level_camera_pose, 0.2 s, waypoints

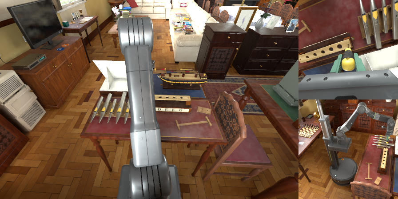R -25 512 765, 0 100 0, -96 0 28, 31. Base. Head 0 43. Camera 796, 0 68 73, 100 0 0
R494628441500600500404500528031 B500500500 E500500

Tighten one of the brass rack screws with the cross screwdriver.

R493629441500600500425500566023 E499500
